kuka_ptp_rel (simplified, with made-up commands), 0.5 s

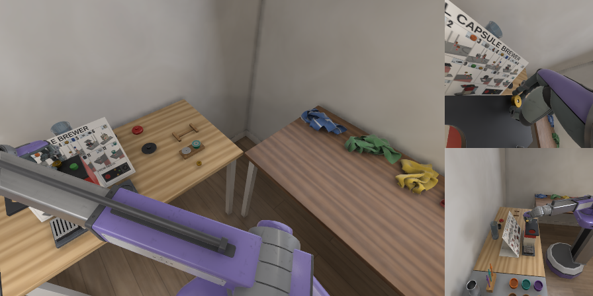R joints -39 96 279 -46 -98 62, 710 366 304, -13 -32 -94, 83 -56 8, 22, tips 14 28 122, 25 65 123, 6 66 123, -8 28 65, -17 31 57. Torso joints 717. Base. Camera 22 130 894, 55 -36 -75, -55 -84 0

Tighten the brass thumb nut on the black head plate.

PTP_REL {A1 4.10, A2 0.89, A3 -112.5, A4 16.30, A5 35.59, A6 -45.06}
GRIP(28.2)
SET_thumb({thumb_x -0.5, thumb_y -3.5, thumb_z 0.1})
SET_index({index_x -0.5, index_y 3.5, index_z -0.6})
SET_middle({middle_x 0.0, middle_y 3.2, middle_z 0.4})
SET_ring({ring_x -0.1, ring_y 1.0, ring_z 0.9})
